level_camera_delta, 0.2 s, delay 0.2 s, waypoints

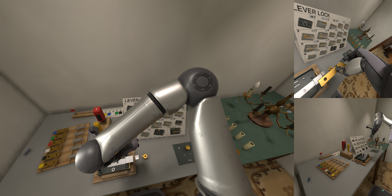R -78 433 172, -15 97 21, 89 4 46, 6, tips 13 28 105, 13 55 105, 5 38 53, -8 36 47. Base. Camera 1510, 0 68 73, 100 0 0

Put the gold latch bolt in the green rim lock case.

R477606537493504507494t502514495i502488496m500500500r500499501 B500500500
